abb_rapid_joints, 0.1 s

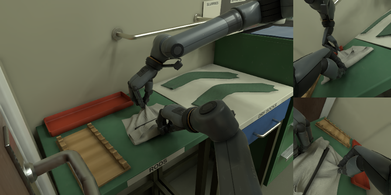R joints 74 33 -83 83 85 -38 -10, 613 69 54, 5 -2 -100, 30 95 0, 0, tips 16 38 125, 24 50 125, 6 50 126, -13 48 121. L joints -2 38 -52 120 -34 -55 70, 471 83 19, 40 -5 -92, -91 12 -40, 0, tips 15 -44 122, 24 -49 125, 6 -49 124, -13 -48 121. Torso joints 626. Camera 125 480 425, 66 -58 -48, -69 -72 -7
T_ROB_R: MoveAbsJ [74.0,33.1,-83.1,82.7,84.8,-37.7,-10.3], vmax, fine, tool0;
T_ROB_R: g_MoveTo 0.0;
T_ROB_R: Set_thumb [15.7,38.4,124.5];
T_ROB_R: Set_index [23.7,50.1,124.8];
T_ROB_R: Set_middle [5.6,50.4,126.0];
T_ROB_R: Set_ring [-12.6,47.6,121.1];
T_ROB_L: MoveAbsJ [-2.0,38.3,-51.9,120.4,-34.3,-54.7,69.7], vmax, fine, tool0;
T_ROB_L: g_MoveTo 0.0;
T_ROB_L: Set_thumb [15.2,-43.8,121.9];
T_ROB_L: Set_index [23.7,-49.2,124.5];
T_ROB_L: Set_middle [5.6,-48.8,124.2];
T_ROB_L: Set_ring [-12.6,-47.8,120.8];
Set_torso [625.7];

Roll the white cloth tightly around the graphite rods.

T_ROB_R: MoveAbsJ [74.7,35.5,-83.3,87.9,82.2,-38.2,-5.8], vmax, fine, tool0;
T_ROB_R: Set_thumb [22.5,77.9,103.9];
T_ROB_R: Set_index [21.8,27.1,113.1];
T_ROB_R: Set_middle [5.6,36.5,117.9];
T_ROB_R: Set_ring [-13.1,47.5,121.1];
T_ROB_L: Set_thumb [18.2,-59.8,113.9];
T_ROB_L: Set_index [22.7,-40.2,119.5];
T_ROB_L: Set_middle [5.6,-45.8,121.2];
T_ROB_L: Set_ring [-12.6,-51.8,120.8];
